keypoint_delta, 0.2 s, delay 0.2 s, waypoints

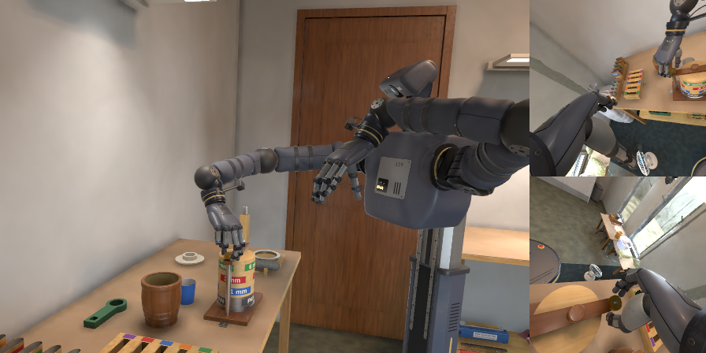R -81 337 989, 1 100 0, 61 0 -79, 38, tips 15 20 124, 23 73 126, 6 73 125, -10 40 66, -21 39 60. L 174 145 853, 0 100 0, 91 0 42, 96, tips 15 12 123, 21 -106 124, 4 -106 125, -13 -107 122, -28 -104 102. Base. Camera 528, 1 12 99, 100 -4 0

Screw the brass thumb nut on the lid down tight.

R500500500471501464524501535t500500500m500500500r500500500l500500500 L500500500500500499500501499 B501500500
